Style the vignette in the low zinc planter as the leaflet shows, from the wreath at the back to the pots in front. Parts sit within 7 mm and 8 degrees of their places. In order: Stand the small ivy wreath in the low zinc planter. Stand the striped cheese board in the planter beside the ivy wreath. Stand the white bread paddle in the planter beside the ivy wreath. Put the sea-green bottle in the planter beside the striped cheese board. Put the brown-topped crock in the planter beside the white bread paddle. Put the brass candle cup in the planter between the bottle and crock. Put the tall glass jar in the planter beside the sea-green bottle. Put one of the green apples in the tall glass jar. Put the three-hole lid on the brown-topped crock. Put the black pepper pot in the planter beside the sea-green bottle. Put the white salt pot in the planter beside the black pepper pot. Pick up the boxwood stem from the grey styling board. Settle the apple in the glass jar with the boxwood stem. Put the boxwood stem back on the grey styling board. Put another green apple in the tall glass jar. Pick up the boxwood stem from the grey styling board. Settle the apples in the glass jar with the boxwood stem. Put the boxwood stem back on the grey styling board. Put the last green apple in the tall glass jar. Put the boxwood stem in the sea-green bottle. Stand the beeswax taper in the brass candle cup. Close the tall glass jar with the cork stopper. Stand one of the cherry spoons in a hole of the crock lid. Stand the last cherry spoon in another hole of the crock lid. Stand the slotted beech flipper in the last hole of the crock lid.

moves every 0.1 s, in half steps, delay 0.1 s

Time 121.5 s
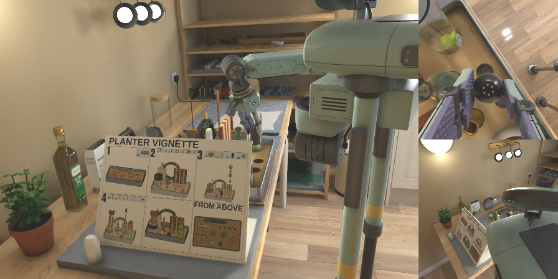C522 R535610543528593524566500425034e608554533

R511566517
R504550508503500499500
R501536503
R497522501
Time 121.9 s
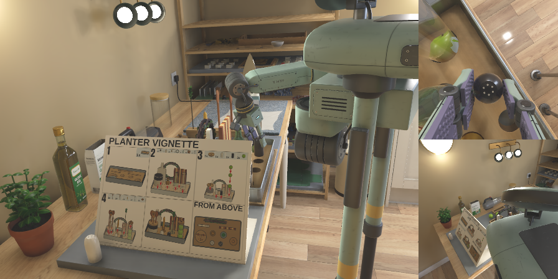C522 R538622546529592526566500425034e610560534

hold
R500502500
hold
hold
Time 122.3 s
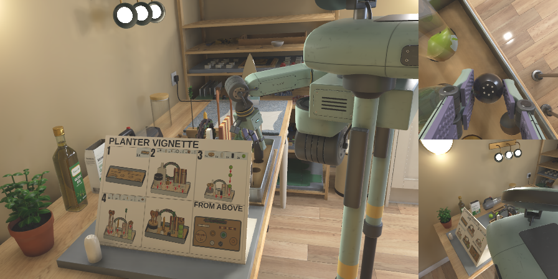C522 R538624546529592526566501425034e610561535

hold
R498506499
R497514498
R497522498
R498526499
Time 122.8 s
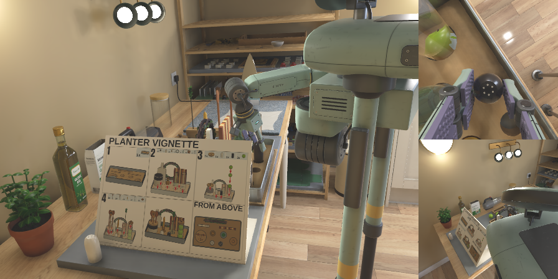C522 R537626546529592526566501425034e609562535

R500530500
R500532500
R500528500
R498520499
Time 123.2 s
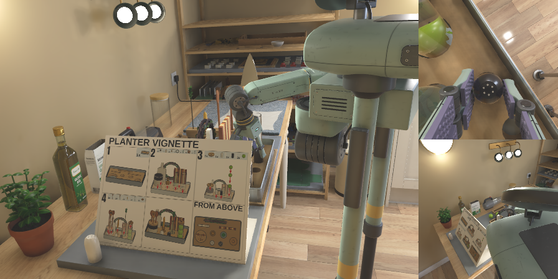C522 R537633546529592526566500425034e609565537

hold
hold
hold
R502500501500500500511
